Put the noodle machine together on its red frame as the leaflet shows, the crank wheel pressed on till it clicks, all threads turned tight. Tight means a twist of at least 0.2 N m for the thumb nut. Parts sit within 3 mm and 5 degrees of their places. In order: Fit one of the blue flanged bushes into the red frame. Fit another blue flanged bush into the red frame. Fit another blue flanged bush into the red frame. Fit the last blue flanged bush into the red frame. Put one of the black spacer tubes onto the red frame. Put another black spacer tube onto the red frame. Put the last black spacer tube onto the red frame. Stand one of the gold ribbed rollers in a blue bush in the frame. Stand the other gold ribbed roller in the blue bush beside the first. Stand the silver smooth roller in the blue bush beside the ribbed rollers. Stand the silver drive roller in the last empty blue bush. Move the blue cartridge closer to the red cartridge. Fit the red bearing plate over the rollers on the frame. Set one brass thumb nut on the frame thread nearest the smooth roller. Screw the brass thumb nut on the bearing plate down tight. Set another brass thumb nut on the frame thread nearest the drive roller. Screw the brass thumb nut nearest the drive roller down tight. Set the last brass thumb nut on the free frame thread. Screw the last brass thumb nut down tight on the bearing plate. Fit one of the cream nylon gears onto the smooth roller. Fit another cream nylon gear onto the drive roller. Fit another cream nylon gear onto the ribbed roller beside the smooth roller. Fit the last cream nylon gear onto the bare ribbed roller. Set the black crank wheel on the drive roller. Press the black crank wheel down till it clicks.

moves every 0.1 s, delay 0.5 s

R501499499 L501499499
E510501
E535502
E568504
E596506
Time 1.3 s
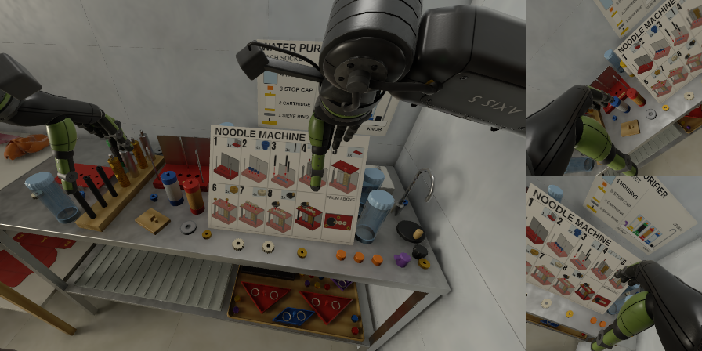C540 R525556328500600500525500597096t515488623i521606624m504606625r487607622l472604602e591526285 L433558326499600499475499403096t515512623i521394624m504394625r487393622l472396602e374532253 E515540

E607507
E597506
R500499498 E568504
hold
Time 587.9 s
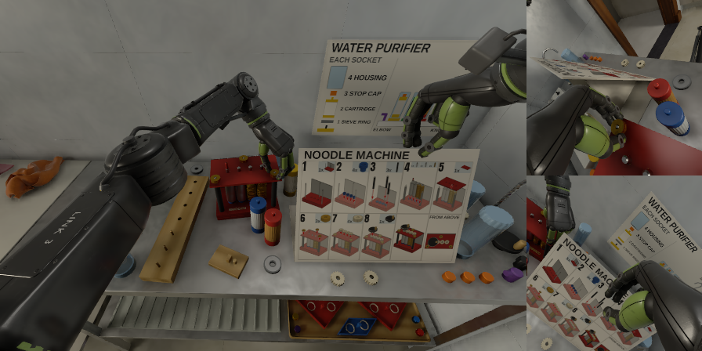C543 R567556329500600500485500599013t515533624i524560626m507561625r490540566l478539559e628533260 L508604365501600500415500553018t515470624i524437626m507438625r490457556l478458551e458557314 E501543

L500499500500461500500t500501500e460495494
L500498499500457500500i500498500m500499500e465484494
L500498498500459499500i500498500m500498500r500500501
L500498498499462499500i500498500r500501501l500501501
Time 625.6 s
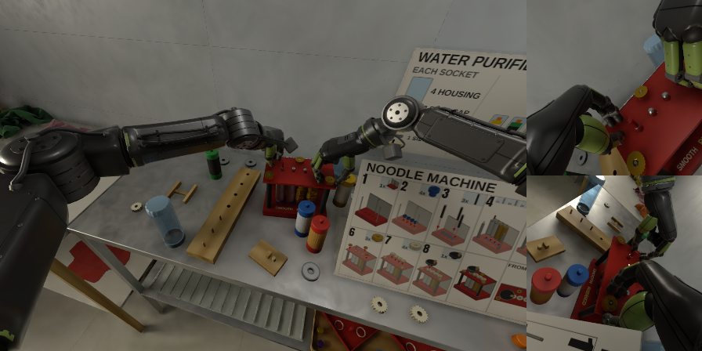C543 R546604359500600500405500531031t513524624i524570625m506569625r490540561l479540556e611555293 L508604377509598516455518412012t515466625i523440625m507439625r490459566l478461560e425555313 E501543

Rm501500500l501499501
R500501501
R500502502
hold
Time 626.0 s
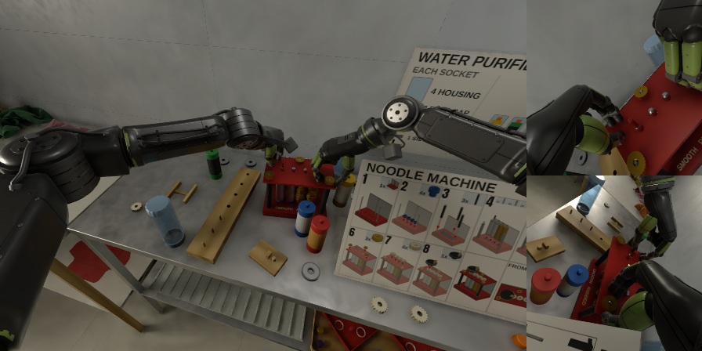C543 R546604359500600500405500531031t515525624i523571625m506569625r490540565l478540558e611555293 L508604377509598516455518412012t515466625i523440625m507439625r490459566l478461560e426555313 E501543

hold
R499501500500496500500m499501500
R499500499500491500500i500501501
R499501500500481500500
R499501500500472499500e481503516
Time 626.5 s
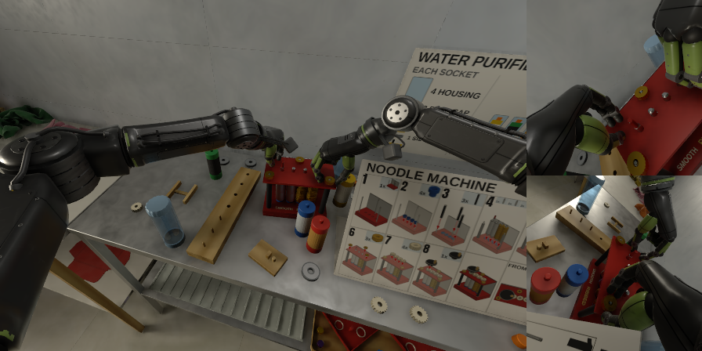C543 R546604359500600500405500531029t515525624i524568625m507568625r490540566l479539560e610555293 L508604377509598516455518412012t515466625i523440625m507439625r490459566l478461560e426555313 E501543

R499501500499466499500
R500502500499465500500 Lt502510501
R500502500500478500500
R500501500
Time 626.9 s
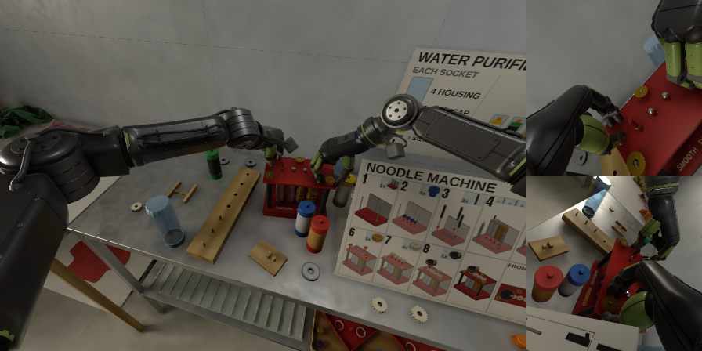C543 R546604359500600500402500522030t515525624i524569626m506569625r490540566l479539560e610556293 L508604377509598516455518412012t515466625i523440625m507439625r490459566l478461560e425555313 E501543

R501501500500499499500 Lt501510502
Lt501510503
Rt500505500i500494499m500495500
R502501499t500510500m500490500
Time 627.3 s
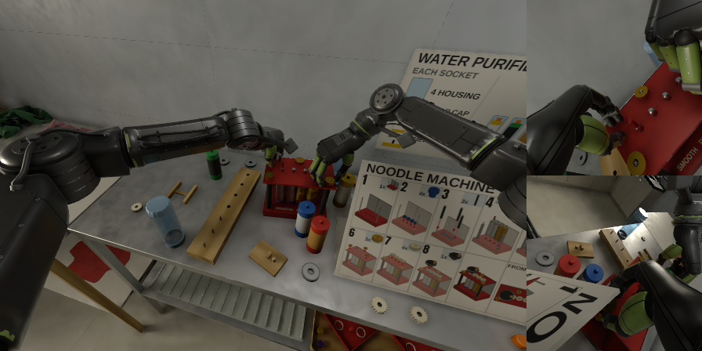C543 R545604359499600500403499475030t515525624i524569626m506569625r490540566l479539560e600558301 L509605377509598516455518412012t515467624i523440625m507439625r490459566l478461560e426555313 E501543

R503501499i500494499m500496500
R502501500500501500500t501497500i500496500m500495500
R501501500500502500500t502506498i499497499m500497499 Lt501509502
R500501500500503500500t503520493i498491497m500490496r500501498l500500498
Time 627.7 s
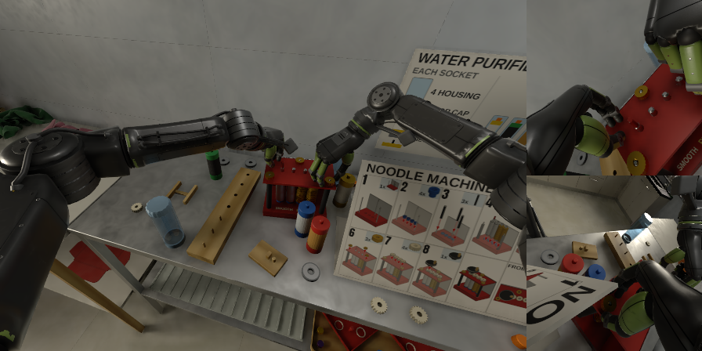C543 R545604359500600500404500473030t515525624i524569626m506569625r490540566l479539560e598558302 L508605377509598516455518412012t515467624i523440625m507439625r490459566l478461560e426555313 E501543

R501501500500505500500t504533487i498486495m499486493r500500497
R501500500500510500500t505535485i498484494m499485492l501500497e509497495 Lt501509503
R501500500500514500500i498483494m499484492r500500497
R500500500500516500500i497483494r500500497l501501497 Lt501508503
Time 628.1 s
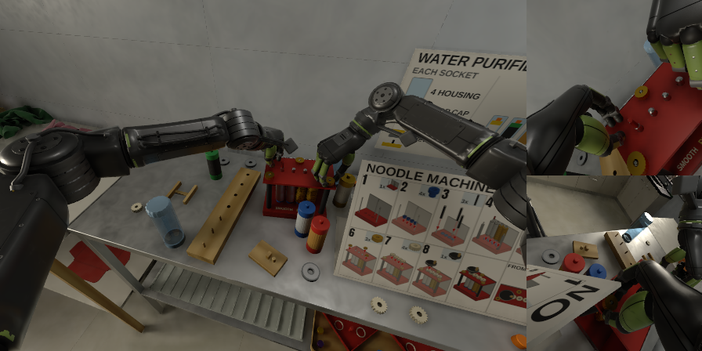C543 R546604358500600500404500473020t514528624i524564625m506562625r490540566l479539560e599558302 L508605377509598516455518412012t515467624i523440625m507439625r490459566l478461560e426555313 E501543

R500500501500517500500t508533485r500500497
R501500501500517500500r500500497l500500498
R501500502500516500500t511533485r500500497l500500498
R501500502500516500500e511494491
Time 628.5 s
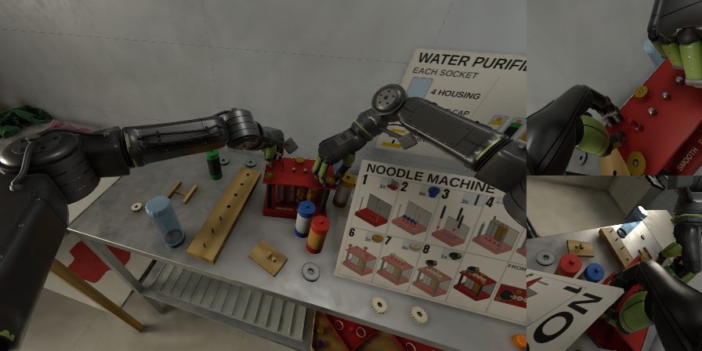C543 R546604358500600500401500484016t512532624i524563625m505561625r490540563l479539557e601557300 L509604377509598516455518412012t515467624i523440625m507439625r490459566l478461560e426555313 E501543

R501500502500517500500
R501500501500517500500t514531486r499501498l500501498 Lt501510501
R500500501500516500500
R500500501500510500500t516529488m501485493
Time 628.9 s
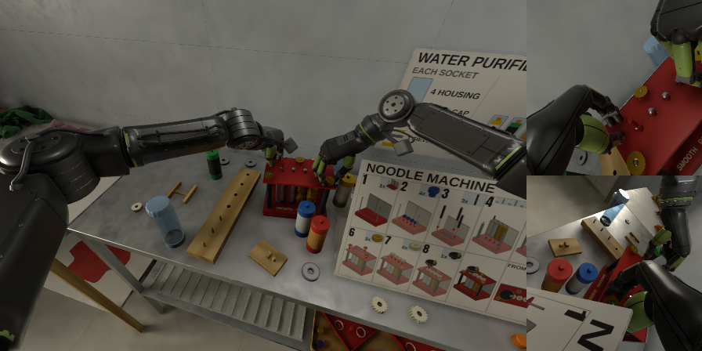C543 R546604358500600500400500508015t508532623i524561625m505562625r491540559l479540554e607557296 L508604377509598516455518412011t515466625i523440625m507439625r490459566l478461560e426555313 E501543

Ri496486494m501486493r500502499l500501499
Rt518528489
Rt518526489i496486495m500487494
Rt514520494i497490497m500490496
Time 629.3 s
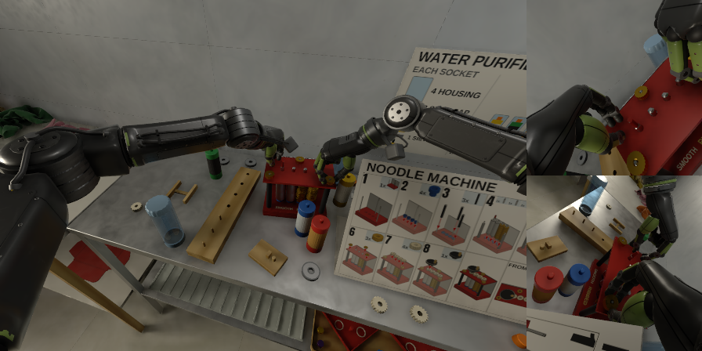C543 R546604358500600500405500532012t507533622i525561625m504560624r490541557l479540552e611555292 L508604377509598516455518412012t515466624i523440625m507439625r490459566l478461560e426554313 E501543

Rt505507499i499496499m500497499
R500500500t499499500i500501500m500501500r500499500
Rt499497500i500503500m500503500
Rt500496500i500505500m500504500 Lt502508503
Rt505492501i499507500m500507500r500498503l501498502
Rt507494501i499507500m500507500r500499506l500498505
Rt506497501i498507500r500499505l500499504
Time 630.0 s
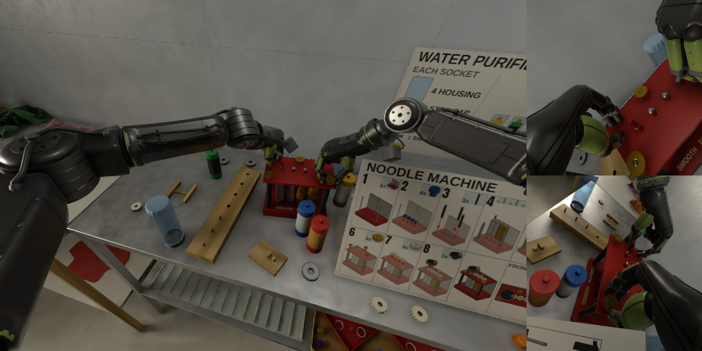C543 R546604358499600500407499537014t507533623i525562625m506561625r490542556l478542551e612554291 L508604377509598516455518412012t515467624i523440625m507439625r490459566l478461560e425554313 E501543

Rt504500500i499502500m500501500l500499503
Rt502500500r500501504l500501503
Ri500498500l500500503
Rt501500500
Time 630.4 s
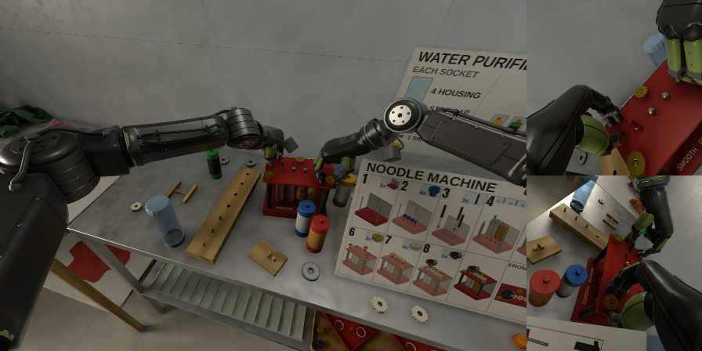C543 R546604358500600500407500537024t507528623i525567625m506566625r490541557l478541551e612554291 L508604377509598516455518412012t515466624i523440625m507439625r490459566l478461560e425554313 E501543

Rr500500502
Rl501500501
R499499501500497500500r500499501
R498499501500491500500 Lt502509501
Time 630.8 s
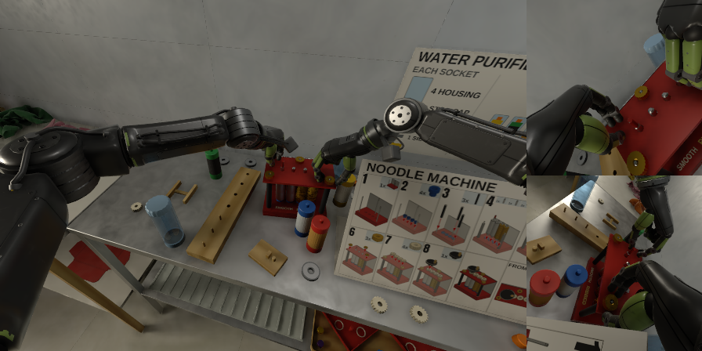C543 R546604358500600500407500537031t514525624i524572625m506570625r490540562l478539556e612554291 L508604377509598516455518412012t515466625i523440625m507439625r490459566l478461560e425554313 E501543

R498500501500481499500i500498500l500500501
R499500501500471499500i500498501
R500500501500462500500e473505522 Lt502509502
R500500500500460500500
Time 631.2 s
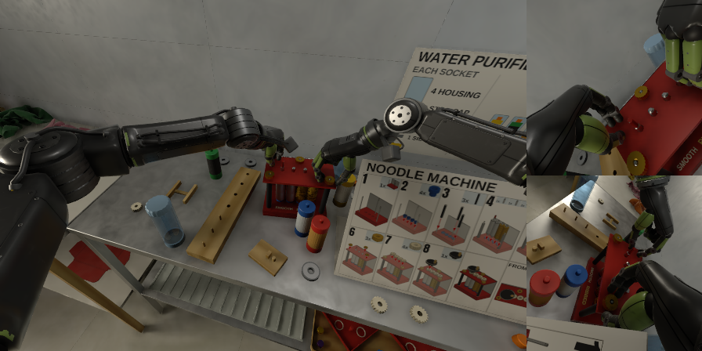C543 R546604358500600500407500537031t515525624i524571625m506569625r490541566l479539559e612554291 L508604377509598516455518412012t515466625i523440625m507439625r490459566l478461560e425554313 E501543

R499500500500473500500
hold
hold
R501500500500500500500 Lt501508503
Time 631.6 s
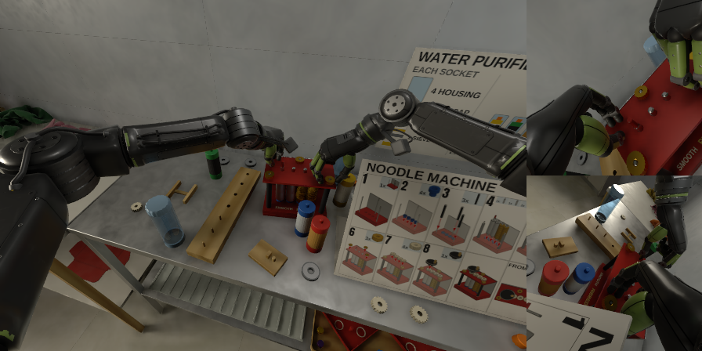C543 R546603359501600500400501504030t515525624i524569625m506569625r490540566l479539560e607556295 L508604377509598516455518412012t515467623i523440625m507439625r490459566l478461560e425555313 E501543

hold
Ri500500499
Rt500504500i500494499m500495500
Rt500509501i500495500m500490501
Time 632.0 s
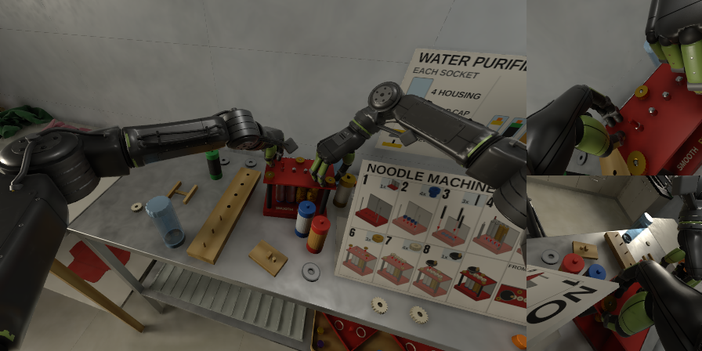C543 R546604358500600500404500473029t515525624i524569626m506569625r490540566l479539560e599557302 L509605377509598516455518412012t516467624i523440625m507439625r490459566l478461560e426555313 E501543

R501500500500501500500t500509500m500494500
Rt500498500i500496500m500495500
R500500500500502500500t501507498i499496499m500497499
R500500500499503500500t503521493i498489497m500490496r500500498l500500498
R501500501499505500500t505535485i498485494m499486492r500500497
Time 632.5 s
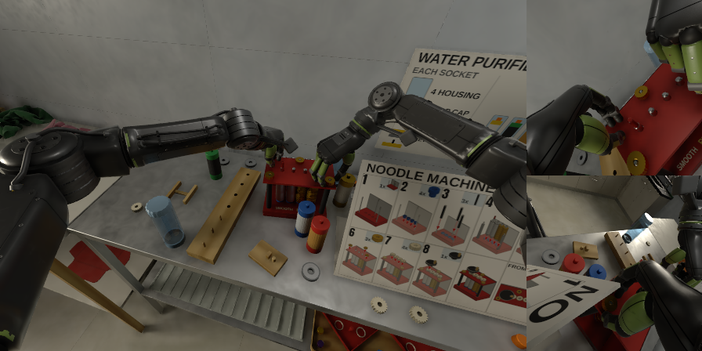C543 R546604358500600500404500473027t515526624i524567625m506568625r490540566l479539560e598557302 L508604377509598516455518412012t515466624i523440625m507439625r490459566l478461560e426555313 E501543

R500500501500509500500t505536483i498483493m499484491r500500497l501500497
R500500500500514500500t506536484i497482493m499484492r500500497e512496493
R500499500500516500500t506535484i497482493r500500497l501501498
R500499501500516500500t508535484r500500497l500500498
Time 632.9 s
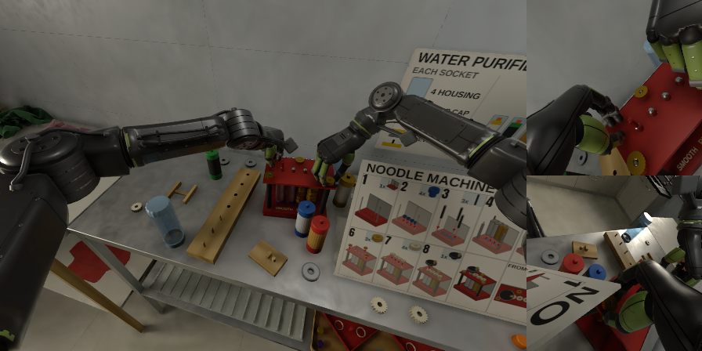C543 R546604358500600500403500474020t514528625i524563626m506561626r490540566l479539560e599557301 L508604377509598516455518412012t515466624i523440625m507439625r490459566l478461560e426555313 E501543

R500499502501517500500t510534485i497484494r500500497l500500498
R500499502501517500500t511532486r500500497l500500498
R500499501500517500500t511531487i497486495m500485493l500501498
R501499502500517500500t513529488i498487495m500485493r500501498l500501498
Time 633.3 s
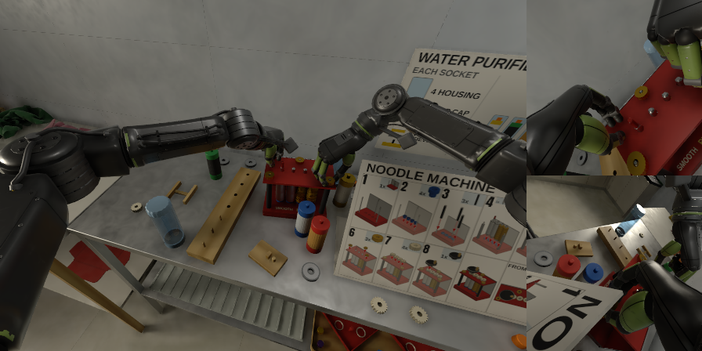C543 R546604358500600500401500487015t512531624i524562625m505560624r490540563l479540557e602557299 L508604377509598516455518412012t515466624i523440625m507439625r490459566l478461560e425554313 E501543

R501499502500517500500t514528489m500486494l500501498
R500499501500516500500t514527490m500488495r499501499
R500499500500510500500t514525491i496487495m500489495r499501499l500501499
Rt515524492i496488496m500490496 Lt502509501
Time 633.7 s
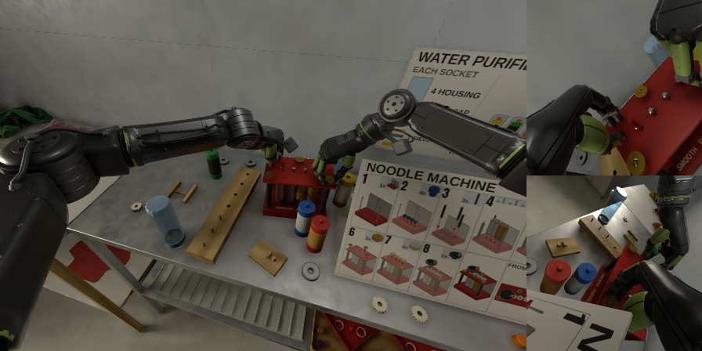C543 R546604358500600500401500511015t509532624i524561625m505561625r491540559l479540554e607556295 L508604377509598516455518412012t515466624i523440625m507439625r490459566l478461560e425554313 E501543

Rt516522492m500491496r500502499
Rt517522492
Rt518521493i497488496m500492496
Rt517520493
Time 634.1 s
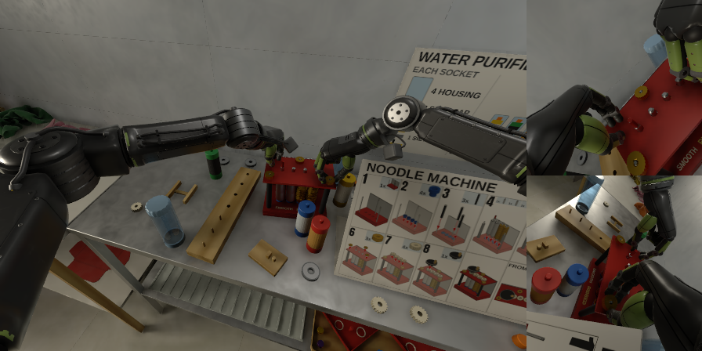C543 R546604359500600500406500534013t508533623i525561625m505559625r490541557l478541552e611555292 L508604377509598516455518412012t515466624i523440625m507439625r490459566l478461560e425554313 E501543

R499499500
Rt516519494 Lt502508503
hold
Lt502507503
Rt516520493i496487495m501493497
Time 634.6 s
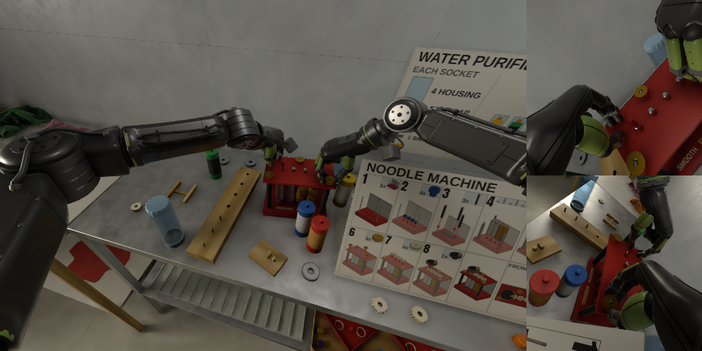C543 R546604358500600500407500537014t509533624i525562625m505559625r490543556l478542551e612554291 L508604377509598516455518412013t515467623i523440625m507439625r490459566l478461560e425554313 E501543

hold
Rt509510498i498493498m500496499
Rt500500501i501500500m499500500
Rt500498500i500502500m499502500
R500499499t501496500i500505500m499504500
Rt504493500i500507500m500508500r500499502l500499501e502496499
Rt506494500i499506500m501508500r500497503l501498505
Rt505497500i499502500m501505500r500498506l500499503
Rr500499504l501498503
Rt502501500i499499500l501498503
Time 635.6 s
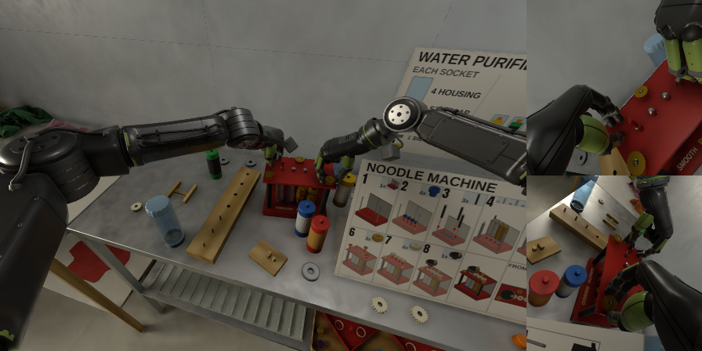C543 R546603359500600500407500537017t507530624i526563625m505561625r490543556l478542551e612554291 L508604377509598516455518412012t515466624i523440625m507439625r490459566l478461560e425554313 E501543

Rr500500502
Rr500500502l500500502
Rr500500502l500500502
Rm501500500r500500502
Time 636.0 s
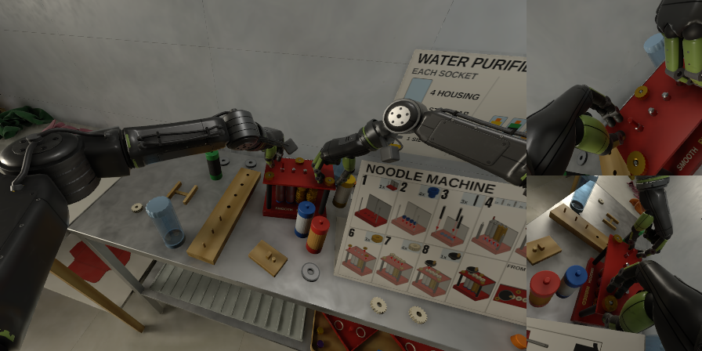C543 R546604358500600500407500537031t513524624i525570625m506569625r490540560l478540555e612554291 L508605377509598516455518412012t515466624i523440625m507439625r490459566l478461560e426555313 E501543

Rr500500502l500500501
Rl500501501
R500500502
Lt501509501
hold
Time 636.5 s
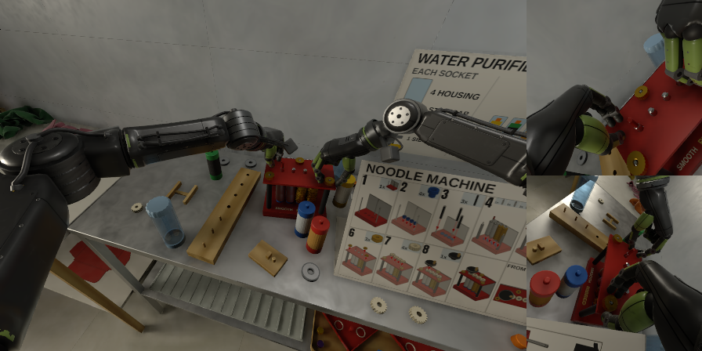C543 R546604358500600500407500537030t515525624i524569625m506569625r490540564l479538559e612554291 L508605377509598516455518412012t515466624i523440625m507439625r490459566l478461560e426555313 E501543

hold
hold
Rt500498500i500502500m500502500 Lt502508503
L499514499
Rt500498500i500502500 L499513499
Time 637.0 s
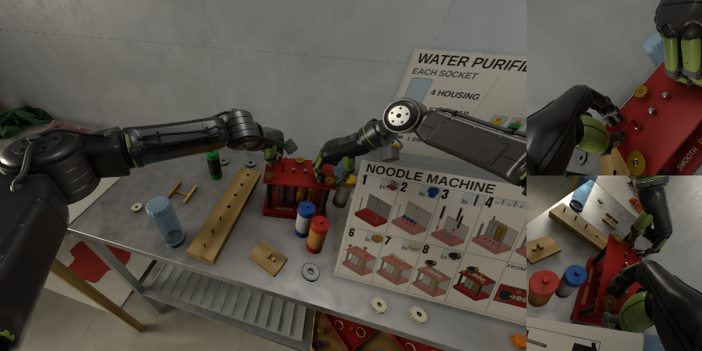C543 R546604359500600500407500537030t515525624i524569625m507569625r490540566l478539560e612554291 L508605377509598516455518412012t515466624i523440625m507439625r490459566l478461560e425555313 E501543

R500498501 L500510500
R500494500 L500505500
R499488500 L500499499
R499482499 L499491498
R499479498 L499484497t500505501
R499485497 L499485497t499497499
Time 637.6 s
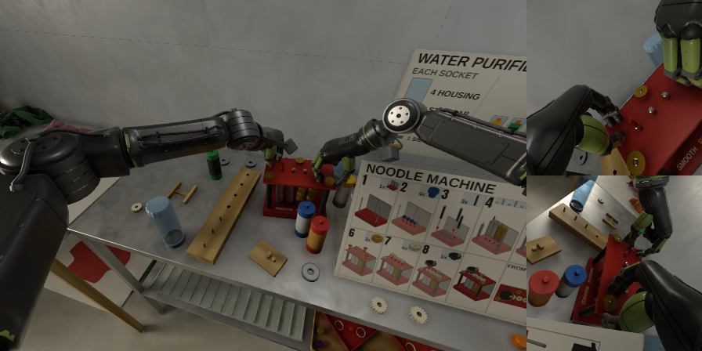C543 R546604359500600500407500537034t515523624i524571625m507571625r490540566l478539560e612554291 L508605377508598516455518412012t515466624i523440625m507439625r490459566l478461560e425555313 E501543

R499493497 Lt498494498
hold
Lt499497499
Lt500498500
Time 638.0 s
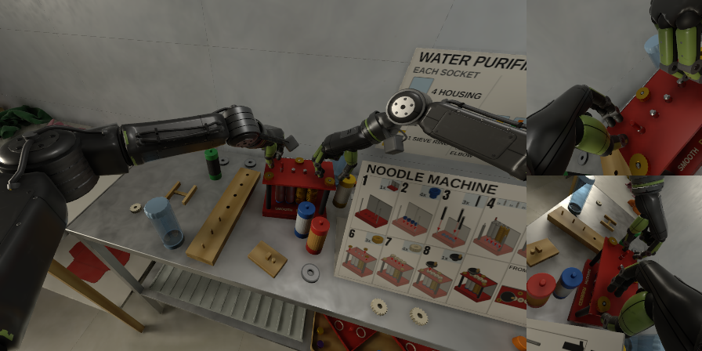C544 R546599358500600500407500537034t515523624i524571625m507571625r490540566l478539560e611552290 L508603376508599515455517412019t517473626i523440625m507439625r490459566l478461560e425554311 E501543

Lt500499500
R499499498
R498499497
hold
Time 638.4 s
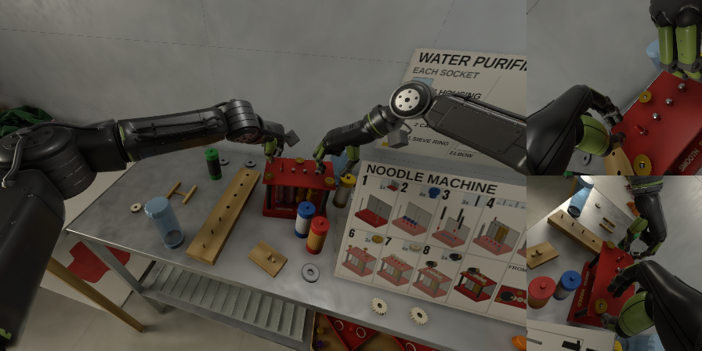C543 R546596358500600500407500537034t515523624i524571625m507571625r490540566l478539560e612551290 L508600376508598516455518412014t515468624i523440625m507439625r490459566l478461560e425552311 E501543

hold
hold
R499483499
R499467498
R499455497e497480500
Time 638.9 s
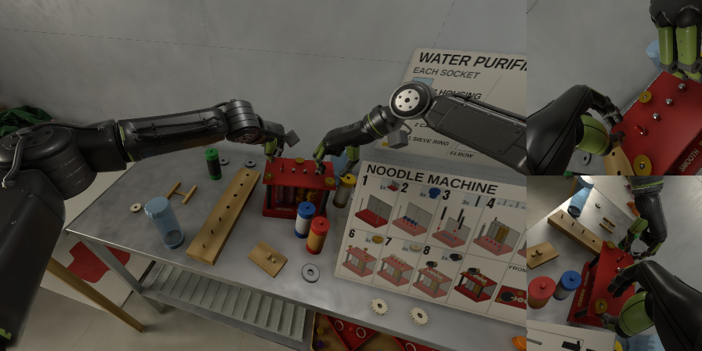C543 R546596357500600500407500537034t515523624i524571625m507571625r490540566l478539560e612551290 L508600376508598516455518412012t515467624i523440625m507439625r490459566l478461560e425552311 E501543

R500451495e496477500
R501449490e498478497
R503452483
R508464470 L499499499
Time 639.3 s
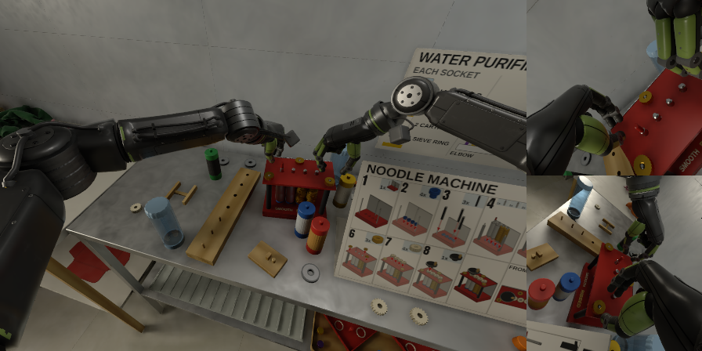C543 R546592357500600500407500538034t515523624i524571625m507571625r490540566l478539560e612550290 L508600376508598516455517412012t515467624i523440625m507439625r490459566l478461560e425552311 E501543

R511478460
R513499457
R511516460
R507529473e517511478
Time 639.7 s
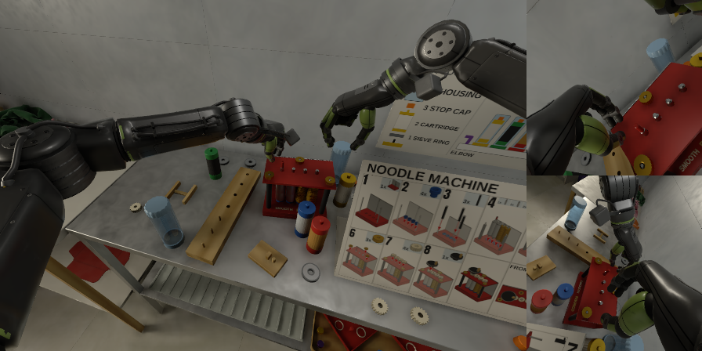C543 R546571354500600500407500537034t515523624i524571625m507571625r490540566l478539560e611540289 L508599376508598516455518412012t515467624i523440625m507439625r490459566l478461560e425552311 E501543

R503530487
R500519495
hold
R498499499
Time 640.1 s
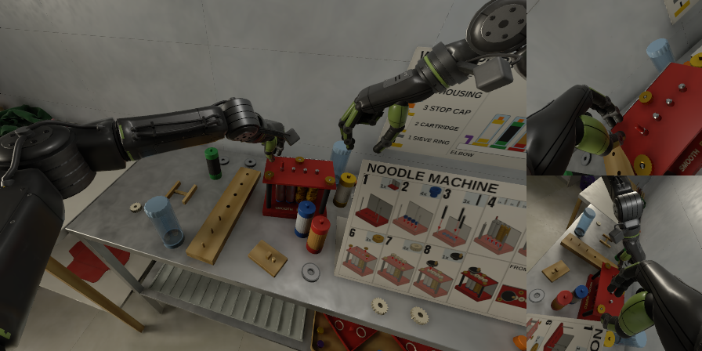C543 R551565339500600500407500538034t515523624i524571625m507571625r490540566l478539560e619539279 L508599376508598516455518412012t515467624i523440625m507439625r490459566l478461560e425552311 E501543

hold
hold
Rt500496501i499505501m499496498
Rt500486502i497516502m498483487
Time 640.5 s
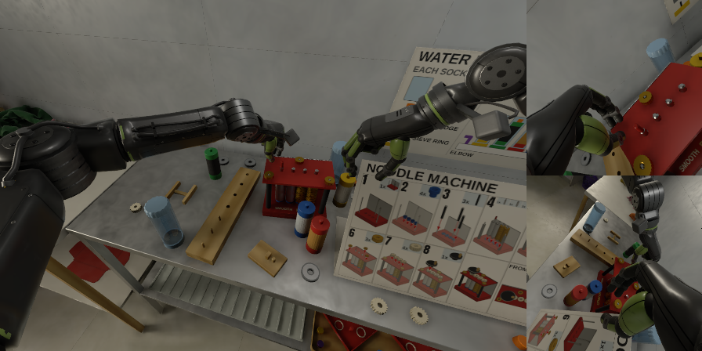C543 R553576333500600500407500537034t515523624i524571625m507571625r490540566l478539560e624543272 L508600376508598516455517412012t515467624i523440625m507439625r490459566l478461560e425552311 E501543

Rt500474501i495527500m499474469
R499499499t501471498i495527497m500478461
Ri495518496m501491469
Ri496508498m501499481
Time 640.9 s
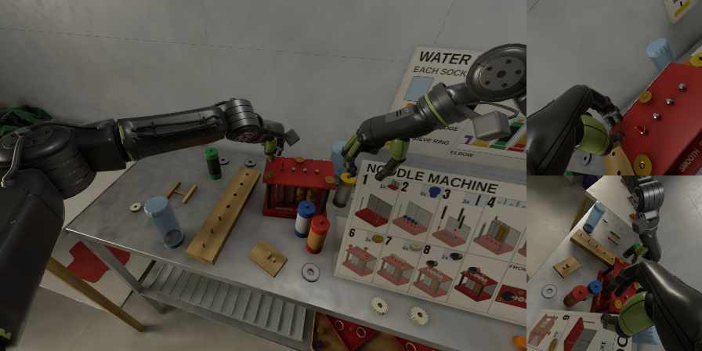C543 R553575333500600500407500537034t515522624i524571625m507571625r490540566l478539560e624543272 L508600376508598516455518412012t515467624i523440625m507439625r490459566l478461560e425552312 E501543

Rt500496499m501500491
hold
R499498498t500505501i500495502 L499496499
R502491492500497500500t500513501i500488501 L498483499
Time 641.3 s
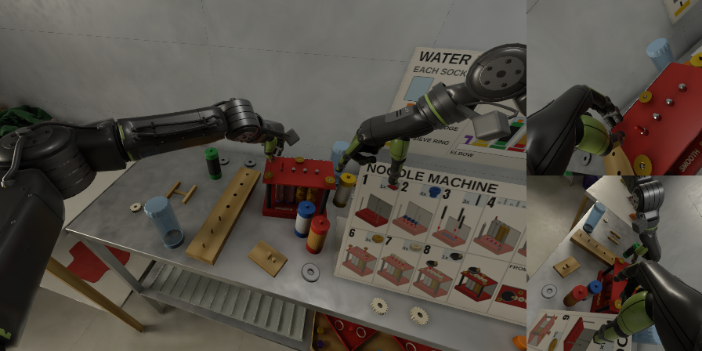C543 R553575333500600500407500537064t515494625i518601625m505543588r490540566l478539560e624543272 L508600376508598516455517412012t515467624i523440625m507439625r490459566l478461560e425552311 E501543

R504487484500493500500t500514501i500488501 L497467498499499500500e501480499
R507506476501491499500i500489500 L493456494498497500500
R509531472500490499500i500489500 L487452489498496501500
R510545470500489500500t500502498i500489500 L476455484498496501500
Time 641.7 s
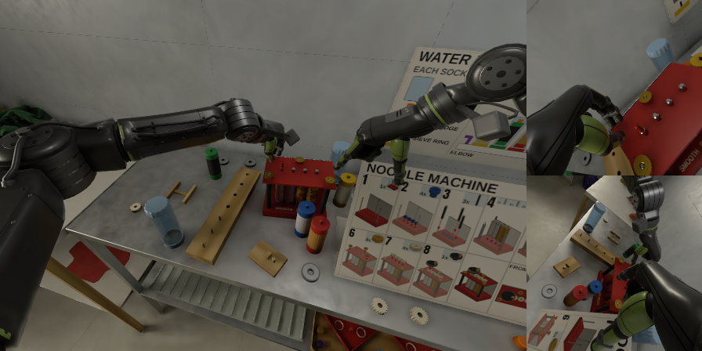C543 R553575333500600500407500537071t515488623i515604624m506543575r490540566l478539560e624543272 L508600376508598516455517412012t515467624i523440625m507439625r490459566l478461560e425552311 E501543

R509547471500489501500t500503498i500491500 L467463480497496501500
R509547471500489500500t500510500 L460472476497496501500e469484484
R509547471500489499500t500503500i500499500 L457478474497496501500e465486480
R509546471500489500500t500509500i501490499m500500498r500500499l500500499 L456482472497496501500
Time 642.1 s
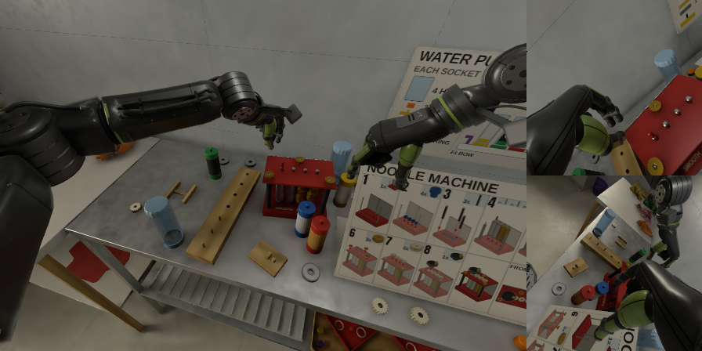C543 R556577326501600501404501528048t515503627i515589626m506543575r490540566l478539560e626544269 L506585375507599514458516411012t515467624i523440625m507439625r490459566l478461560e424545311 E501543

R510546471500489500500t500503500i500499500m500501500r500500501l501500500 L456484472497496501500
R510546471500489500500t500504500r500500501 L456484472497496501500
R510545472500490500500t500502500m500500501 L456484473497496501500
R507541478500491500500 L456484473497496501500
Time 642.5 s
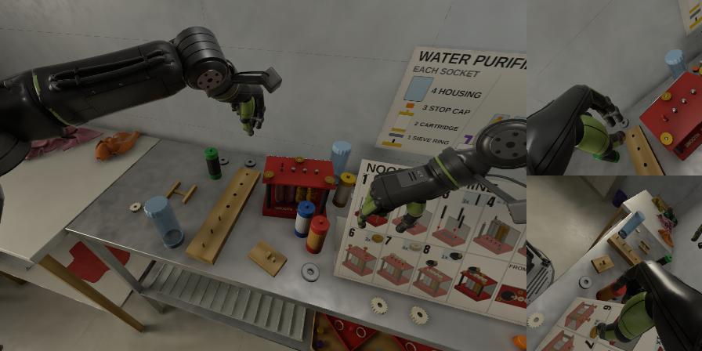C543 R560597314500600500401500512037t515510625i515579626m506543575r490540566l478539560e631552258 L492571366505599511463512408012t515467624i523440625m507439625r490459566l478461560e414537305 E501543

R504535485500492500500 L456483472497496501500e472497470
R502521493 L456483472497496501500e473498468
L456483472497496501500e475501468
L456484472497496501500e478504469
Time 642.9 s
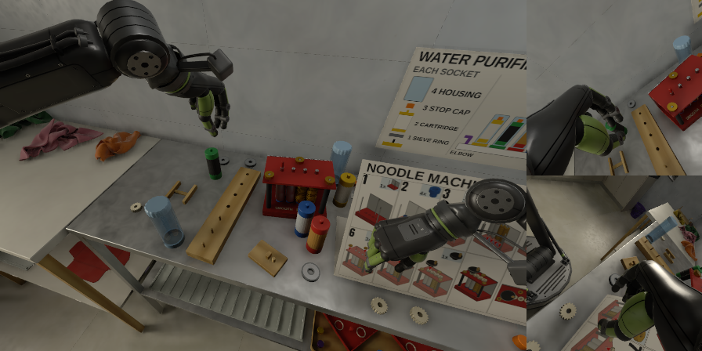C543 R565618302500600500400500495032t515514625i515577626m506544574r490540566l479539560e634556250 L474564354503600508469509405012t515467624i523440625m507439625r490459566l478461560e398534295 E501543

L457486473497496501500e480505469
L467499479497497501500
L478511486498497501500
L489511493
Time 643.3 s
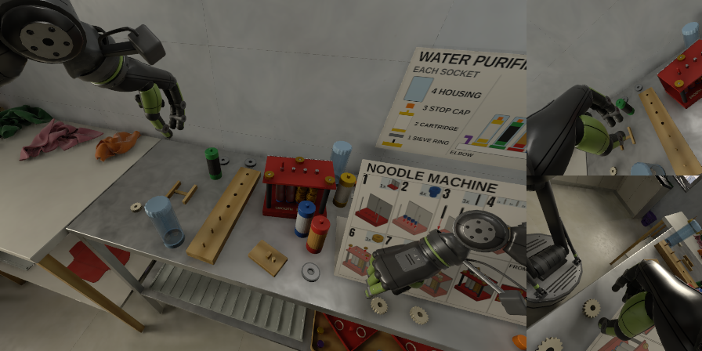C543 R567631297500600500401500486031t515515625i515578626m506543575r490540566l479539560e634559248 L455557343502600504475505403012t515467624i523440625m507439625r490459566l478461560e386533282 E501543

L497504498
hold
hold
hold
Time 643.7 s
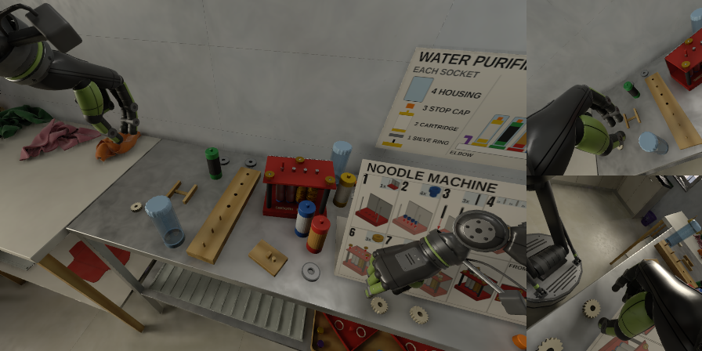C543 R567630297500600500401500487031t515515625i515578626m506543575r490540566l479539560e634559249 L440554333501600501480501402012t515467624i523440625m507439625r490459566l478461560e377536270 E501543

hold
R502508495
R504518492
R504521493e499500504
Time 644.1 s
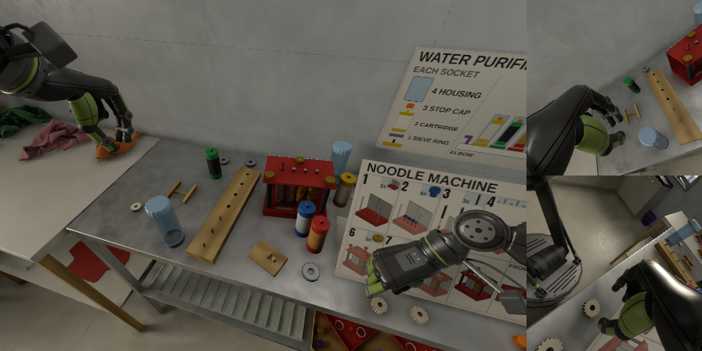C543 R567630297500600500401500487031t515515625i515578626m506543575r490540566l479539560e634559249 L438557332501600500481500402012t515467624i523440625m507439625r490459566l478461560e375538267 E501543

R502519496e498501506
R500517499
R500516498500499500500
R500509499
hold
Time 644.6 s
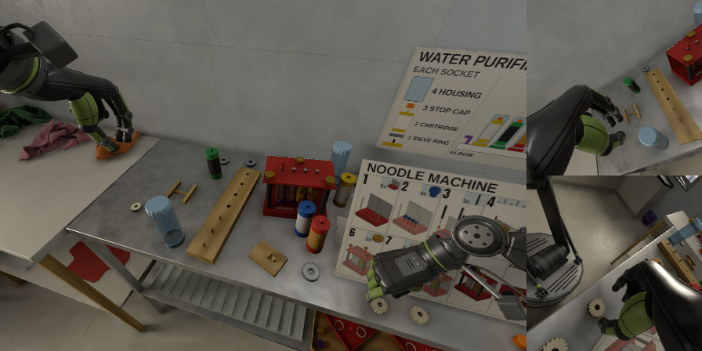C543 R568634296500600500401500487031t515515625i515578626m506543575r490540566l479539560e634559248 L438557332500600500481500402012t515467624i523440625m507439625r490459566l478461560e376538267 E501543

hold
Rt499502500
Rt499507500i499494500
R502501498t500513500i500488500
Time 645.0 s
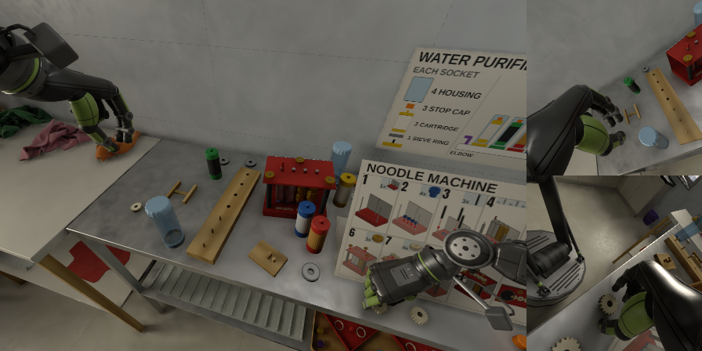C543 R568642295500600500401500486031t515515625i515577626m506543575r490540566l479539560e634561250 L438557332500600500481500402012t515467624i523440625m507439625r490459566l478461560e376538267 E501543

R503499498t500513500i500487500
Rt500511500i500493500
Rt500501500 L500499499
Rt500506498i501491498m500500499r500500499l500500499
Rt501513496i503483495m500500497r500500497l500500497
